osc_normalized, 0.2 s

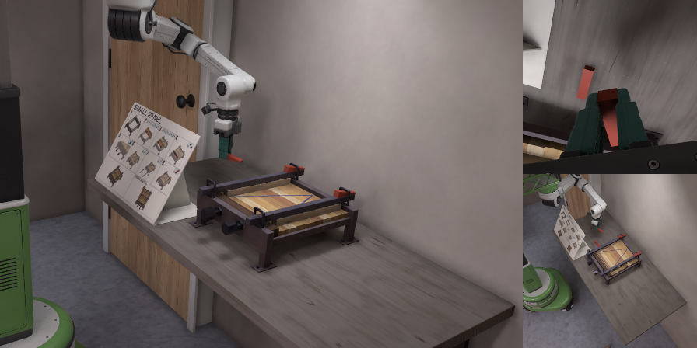R 636 -89 156, 0 0 -100, 87 49 0, 19. Base. Camera -550 -1696 842, 60 72 -35, 78 -62 8

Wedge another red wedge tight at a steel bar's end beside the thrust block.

[0.113, -0.219, 0.156, 0.001, 0.003, 0.326, 1.00, 0.000, 0.000, 0.000]
